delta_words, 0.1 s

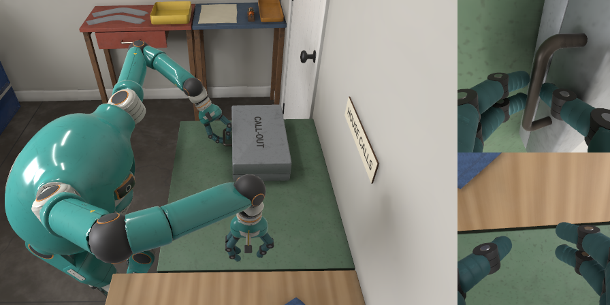R 32 858 585, 0 100 -1, -100 0 2, 40, tips 0 -29 145, 12 28 147, -12 28 147. L -38 953 1182, 48 84 -24, 88 -46 12, 8, tips 0 13 146, 12 -12 147, -12 -11 146. Base. Camera 1014, -1 66 75, 100 2 0

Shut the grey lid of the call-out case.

R right 0 open 1t500500500i500501500m500500500 L right 1 tipaway 0 open 1t500502500i500498500m500499500 B500500500
